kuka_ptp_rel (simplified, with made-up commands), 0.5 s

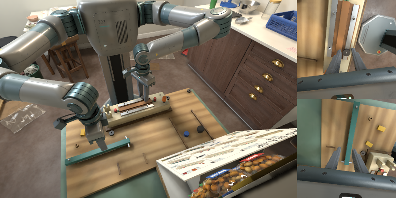R joints 90 35 -90 92 -90 91 -33, 656 -199 132, 0 0 -100, -100 0 0, 40. L joints 100 22 -107 125 90 -74 -149, 446 50 97, 0 0 -100, -94 -34 0, 36. Torso joints 673. Base. Camera 982 -131 688, -63 25 -73, 36 93 0

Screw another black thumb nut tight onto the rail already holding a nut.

L: PTP_REL {A1 2.43, A2 2.80, A3 1.49, A4 1.39, A5 3.13, A6 -1.20, A7 14.83}
L: GRIP(39.7)
